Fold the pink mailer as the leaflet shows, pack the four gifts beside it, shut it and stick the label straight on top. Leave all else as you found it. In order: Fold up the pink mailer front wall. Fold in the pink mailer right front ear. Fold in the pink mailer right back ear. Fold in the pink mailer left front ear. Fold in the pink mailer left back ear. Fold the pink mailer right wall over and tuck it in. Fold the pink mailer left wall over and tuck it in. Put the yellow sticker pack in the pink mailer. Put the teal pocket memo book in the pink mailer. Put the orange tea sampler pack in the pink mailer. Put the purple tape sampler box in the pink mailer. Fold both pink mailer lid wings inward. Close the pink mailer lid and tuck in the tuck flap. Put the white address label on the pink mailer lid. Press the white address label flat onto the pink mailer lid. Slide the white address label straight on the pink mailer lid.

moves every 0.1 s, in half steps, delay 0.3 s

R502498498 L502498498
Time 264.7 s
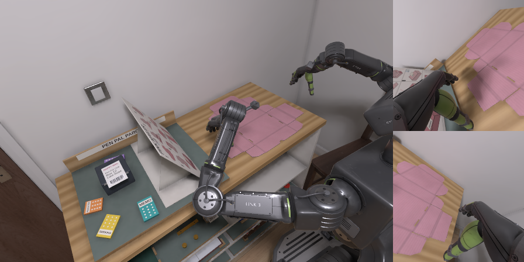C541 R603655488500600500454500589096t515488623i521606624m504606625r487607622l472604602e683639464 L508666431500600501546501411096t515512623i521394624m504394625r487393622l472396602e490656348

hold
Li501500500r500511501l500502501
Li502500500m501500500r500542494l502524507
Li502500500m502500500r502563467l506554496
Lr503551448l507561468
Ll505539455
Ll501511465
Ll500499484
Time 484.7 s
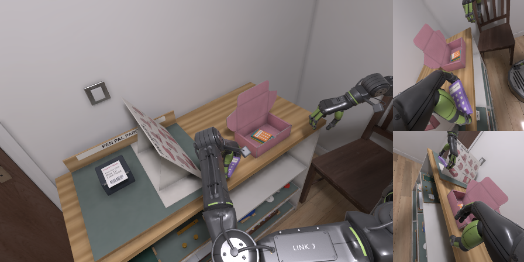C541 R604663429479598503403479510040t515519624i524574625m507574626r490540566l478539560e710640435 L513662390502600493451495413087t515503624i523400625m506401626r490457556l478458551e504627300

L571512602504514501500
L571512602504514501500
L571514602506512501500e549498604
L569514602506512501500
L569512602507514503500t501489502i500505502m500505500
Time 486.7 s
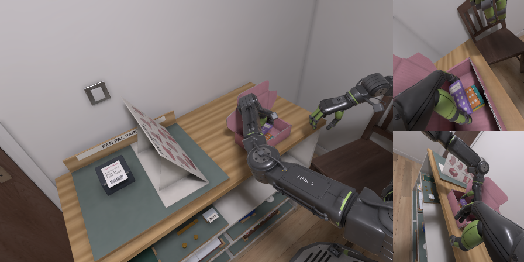C541 R604663429479598503403479510040t515519624i524574625m507574626r490540566l478539560e710641435 L555680451500600500429500430088t515503625i524399626m506401625r490457556l478458551e533635361

hold
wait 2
L499498494
hold
hold
L499498496
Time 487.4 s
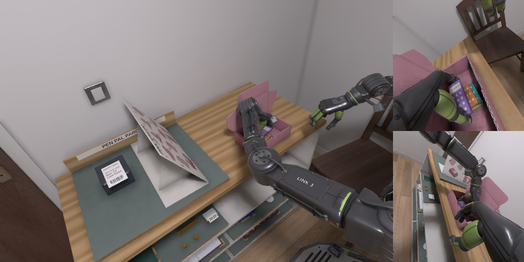C541 R604663429479598503403479510040t515519624i524574625m507574626r490540566l478539560e710641435 L555684451500600500429500430088t515503625i524399626m506401625r490457556l478458551e534637361

hold
Lt500491501i500505501m500504500
L500496498t500497500i500502500m500501500
L500492498t500501500i500499500m500499500
Lt500503500i500497499m500497500e500488500
Lt500504499m500495500
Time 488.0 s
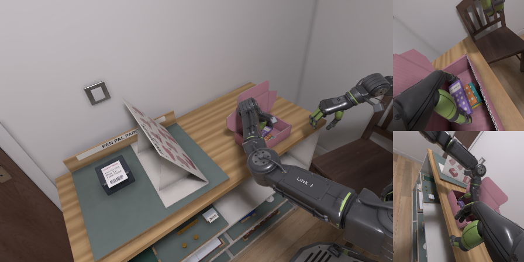C541 R604663429479598503403479510040t515519624i524574625m507574626r490540566l478539560e710641435 L555685451500600500429500429088t515503625i524400626m506401625r490457556l478458551e533637361

L499498496t500506498i500498499m500494500r500502503l500501501
Lt500505499m500496500r500502506l501502505
Li500494498r500502506l500502504
Lr500500503l501501506
Lr500500502
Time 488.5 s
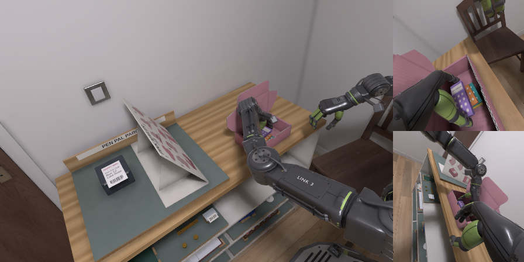C541 R604663429479598503403479510040t515519624i524574625m507574626r490540566l478539560e711640435 L555684451500600500429500429096t515509623i523400626m506394625r490459557l478459551e533635361

Lr500500502l501501504
R496496501498502500500t500504500i500495500m500495500 L499494496t500501500l500500502
R479478532479520509500 L499464496500498500500r500500502
R460462565460538519500t500504500 L497434494500496500500r500500502l500500501
R468468552470530515500t500508499i500496500m500496499r500500499l501500499 L497448496
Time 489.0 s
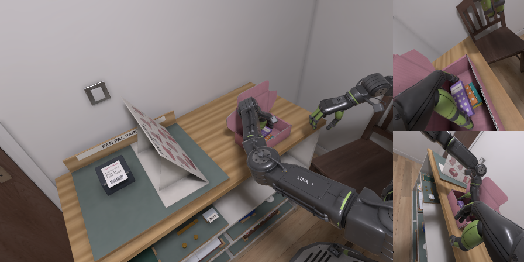C541 R604663429479598503403479510040t515519624i524574625m507574626r490540566l478539560e711640435 L555684451500600500429500430096t515512623i523396625m506394625r490460563l479461558e533635361

R487486518t500502500i500499500m500499500l501500500 L499480496
R498496500500502502500t500508498i500495499m500495498r500500499l500500499 L501496496
Rt500498500i500501500m500501500r500500501l500500501
R501498496500500500500l500500501
R499498496l501500500
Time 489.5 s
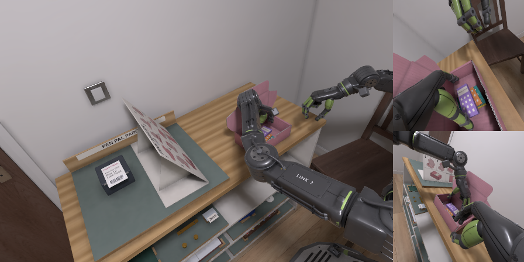C541 R598658439469594488409474533026t515527624i524568625m507568625r490540566l479539560e707643437 L554675451500600500430499428096t515513623i523396625m506394625r490460566l478461560e531631360

Rt500498501
Rr500500499
R499498496
R497498494
hold
hold
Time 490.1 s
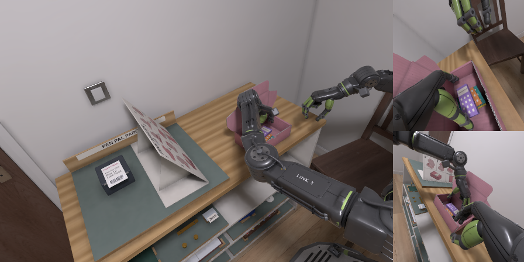C541 R598658439469594488409474533029t515525624i524569625m507569625r490540567l479539560e707643437 L554675450500600500430500428096t515513623i523396625m506394625r490460566l478461560e531631360

hold
R478476538478520512500 L491476483498480500500t500487502i500510501m500511500
R452456577455540521500 L483456468496462499500t500486502i500512501m500512500
R440448591447546525500 L475458457493446497500t500486501i500511500m500511500
R436448593448542527500 L472474454493436495500i500508499m500512500
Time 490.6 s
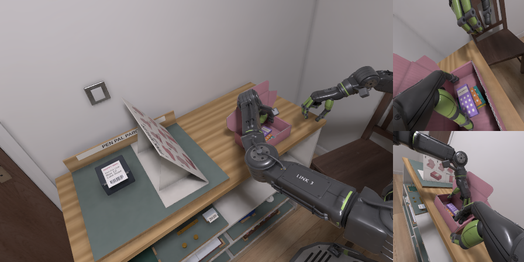C541 R597658438469594488409474533029t515525625i524569625m507569625r490540566l479539559e707643437 L554675450500600500430500428096t515513623i523396625m506394625r490460566l478461560e531631360

R433448598448536527500 L470486452497432492500i500509500m500512500e454480441
R428450597447528525500 L468492454500432490500t500498498i500511500m500512500e460484442
R420454592449520524500 L465500459504432485500t500491500i500511500m500512500e467494447
R418462582453512524500 L461508462506430485500t500489500i500511500m500512500e471498448
R445476549470506515500 L459512460504430485500t500489500i500512500m500512500
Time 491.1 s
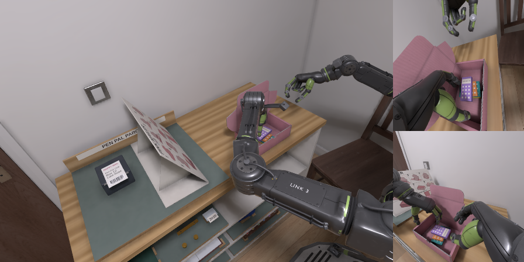C541 R583646460443575465431481570029t515525625i524569625m507569625r490540566l479539559e691649442 L549667441503600496468497405070t515496625i523411625m506411626r490460566l478461560e518625346

L464506463504436485500t500490500i500513500m500512500
L480502477502460489500t500490500i500513500m500513500
L496500490501486496500t500489500i500507500m500506500
Lt500488500i500505500m500505500
L500498500t500496499i500503499m500502499
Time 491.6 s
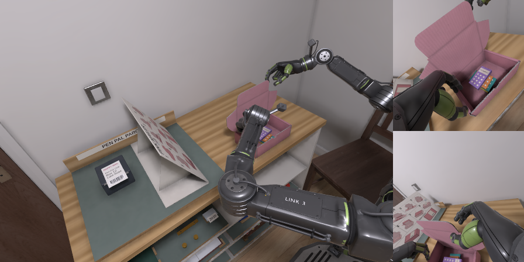C541 R565636480428546449443500582029t515525625i524569625m507569625r490540566l479539559e670649445 L538669430517598507536500407037t515483625i523432626m506431626r490460566l478461560e510625332

Lt501490497i499507498m500507497r500500499l501500499
Lt500495500i500501500m500501500r500500501l501500500
R491498493 L501508496t501489497i500505498m500505498r500500499l500500499
R476500490500502500500 L501524496t502478492i499510496m499510496r500500497l500500498
R465502485 L500532498t499501501i501497501m500498501r500500501l500500501
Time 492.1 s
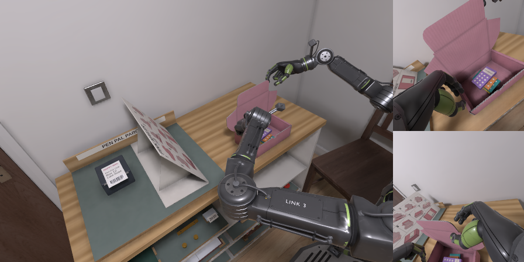C541 R565636480427547450443500582029t515525625i524569625m507569625r490540566l479539559e670649445 L537669430519598509542500409013t515470624i523442625m506441625r490460566l479461560e510626331

R463502484 L500526498t499508503r500500502l500500501
R471502486 L502514498r500500502
R487500494 L501506496i500498500
Lt500504501m501495502
hold
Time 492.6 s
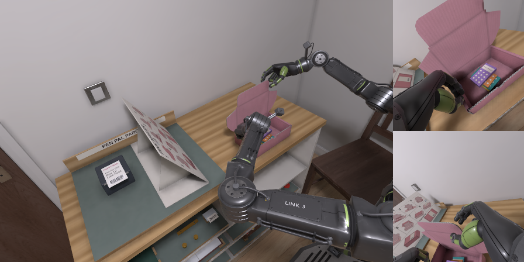C541 R559637477427546450444500583029t515525625i524569625m507569625r490540566l479539559e666649445 L537675430519598509542500409003t515461623i524443625m506444624r490460566l479461560e510629331

Lt499505502m501494502
hold
Lt499506502m500494503
hold
Lt499507501m500495502
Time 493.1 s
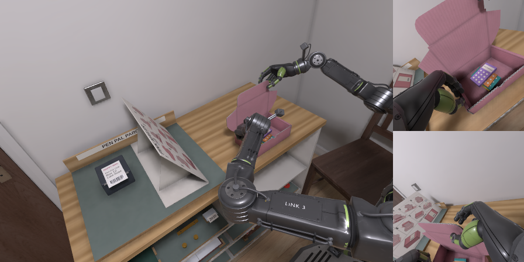C541 R557637477427547450444500583029t515525625i524569625m507569625r490540566l479539559e664649445 L537675430519598509542500409007t516463624i524441625m507442624r490460566l478461560e510629330

R502498500 Lt499506501m500495502
Lt499506501
Lm500494503
Rt500506500i500495500m500496500
hold
Ri500495500m500495500
Rt500505500i500495500m500495500 Lt499505501
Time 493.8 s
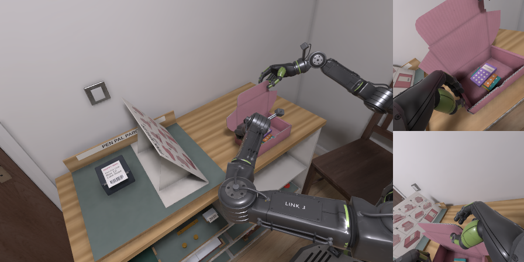C541 R557637477427546450444500583029t515525625i524569625m507569625r490540566l479539559e664649445 L537675430519598509542500409010t515466624i524441625m506441625r490460566l478461560e510629330

Rt500504500i500495500m500495500
Rt500505500i500495500m500495500 L502506498498502500500m501493503
Rt500505500i500495500m500495500 Lt499504501
Rt500505500i500495500m500495500
Rt500505500i500494500m500495500
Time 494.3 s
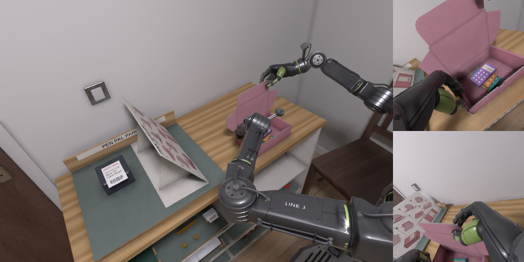C541 R557637477427547450444500583012t515533625i524560625m507561625r490540566l479539559e664649445 L537675430519598509542500409011t515467625i524441625m506441625r490460566l478461560e510629330

Rt500505500i500494500m500495500 Lt499502500m500493503
Rt500501500m500495500
Rt501515494i498493497m499495497r500500499l500500499 Lt499501500
R499498496t503529486i496487493m499489493r500500497l500500498
Rt505539477i495483490m498485489l500500497 Lt499499500
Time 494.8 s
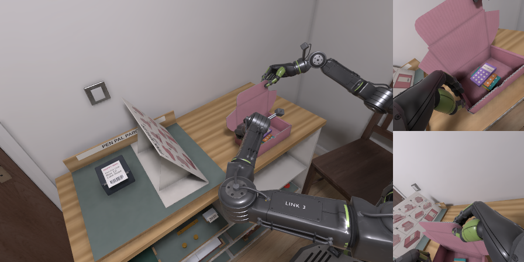C541 R557637477427546450444500583000t515538625i524554626m507554626r490540566l479539559e664649445 L537675430519598508541500409012t515468625i524441625m506441625r490460566l478461560e510629331

Rt505536479m498485490r500500497 Lm500493504
R500496500502500502500t505536480i495481491m497484491r500500497l501501497
R500498500516500512500r500500497 Lt500498500
R500500498532500521500r500500497l501501498 L501508496
R501504496541500528500r500500497l500500498
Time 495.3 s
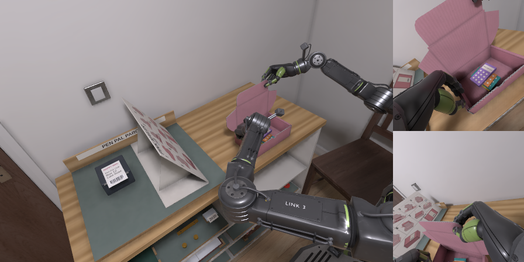C541 R557637477427547450444500583000t516541624i525553625m507553624r490540563l479539556e664650445 L537675430518598509541500409012t514468625i524441625m506441625r490460566l478461560e510629331

R501506496546498533500
R499510494548498535500i493479489m498486491r500501498l500500498
R497514492550498534500
R496518490548498533500t501536480i493476488m498488493l500501499 Lm501494502
R494520491546498533500t499535480r499501499l500501499e448570442
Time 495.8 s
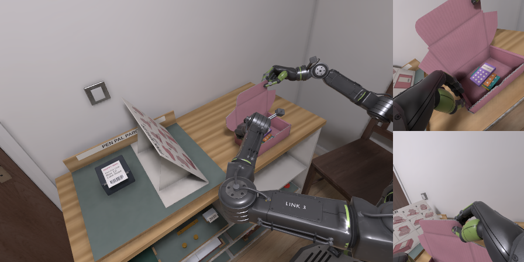C541 R557638477416542465448460576000t518541624i525555626m507550624r490540559l479540553e668658441 L537675429518598509541501409011t514466625i524441625m506440626r490460566l478461560e510629330

R489526498544498531500i492473487m499490494e425564437
R483530505541498528500t497533481r500501499l500501499 Lm500495502
R479536509541498528500t495531482i494471486r500501499 Lm500496502
R481538509543498529500i493470485m501489493
R486532504530500522500
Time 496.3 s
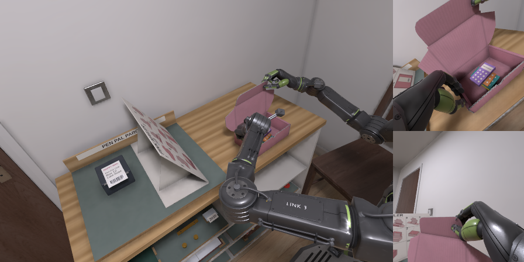C541 R558640478406527481467420550000t522545623i524559627m505549623r490541557l478541551e659674428 L537675429518598509541501409012t514466625i524441625m507439626r490460566l478461560e510629331

Rt494529483m501486492r500501499 Lm500496502
R496502488486498486500m498487493
R503490481465498469500 Lt501499499m500496502
R504486477454500465500t492529484
R503488483452500465500
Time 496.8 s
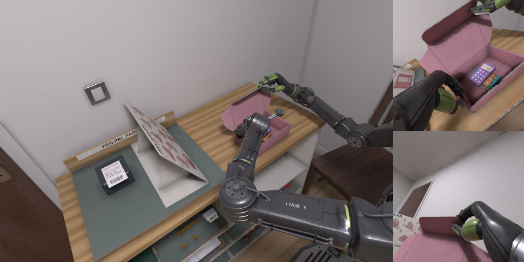C541 R555645481402515487482406529000t522545623i524558627m508552624r490542556l478542551e644676422 L537675430518598509541500409011t514466625i524441625m506440625r490460566l478461560e510629331

R500488488452500465500t491529484i493472486
R501492494461500472500
R501496494479500485500 Lm500497503
Rt491531482i493475487
hold
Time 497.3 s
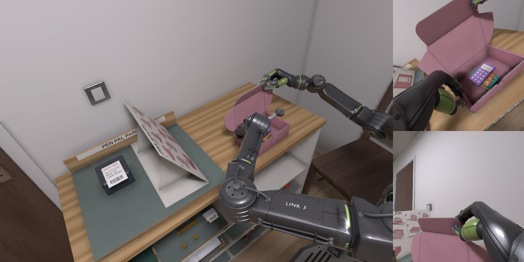C541 R557640477410535476458434563000t521544623i525556626m507552624r490543556l478542551e663671432 L537675430518598509541500409010t515465624i524441625m506440625r490460566l478461560e510629331

hold
R494502503514494510500
R493504507530488522500
R494508503539492530500
R496512499542496534500t490532482m498488493
